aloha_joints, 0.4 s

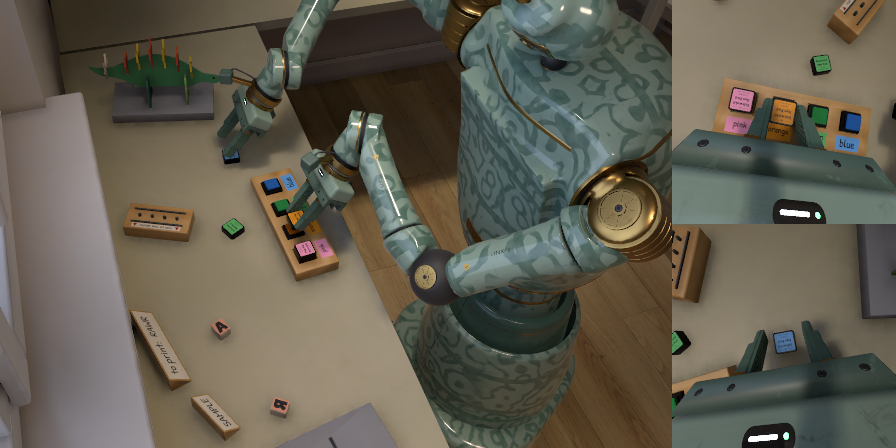R joints 106 76 -125 115 51 -49 -97, 523 -402 45, 58 -4 -81, -7 -100 0, 48. L joints 58 -17 -76 86 55 -135 -50, 454 -148 68, 58 4 -81, 4 -100 -2, 33. Torso joints 230. Base. Camera 777 718 1147, -27 -58 -76, -93 35 6
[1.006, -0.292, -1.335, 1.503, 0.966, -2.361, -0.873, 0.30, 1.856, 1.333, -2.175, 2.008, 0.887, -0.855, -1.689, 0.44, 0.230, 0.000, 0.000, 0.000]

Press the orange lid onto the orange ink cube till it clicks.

[1.024, -0.280, -1.360, 1.459, 0.937, -2.271, -0.903, 0.00, 1.856, 1.333, -2.175, 2.007, 0.887, -0.855, -1.689, 0.44, 0.230, 0.000, 0.000, 0.000]
